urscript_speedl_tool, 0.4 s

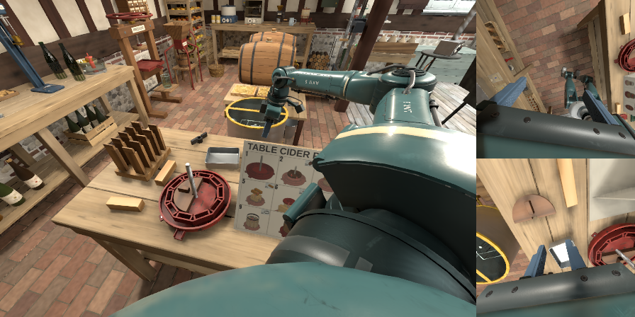R 107 411 599, -17 98 3, -23 -1 -97, 38. L -471 62 -131, 0 100 0, 70 0 72, 110. Base. Head -46 43. Camera 598, 0 68 73, 100 0 0

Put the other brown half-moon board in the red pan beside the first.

speedl(in_tool([0.147, -0.122, 0.103, -0.02, -0.23, 0.01]), a=5) # right
rq_move(167) # right
speedl(in_tool([0.000, 0.000, 0.000, 0.00, 0.00, 0.00]), a=5) # left
rq_move(0) # left
set_base([0.000, 0.000, 0.000])
set_head([0.00, 0.00])
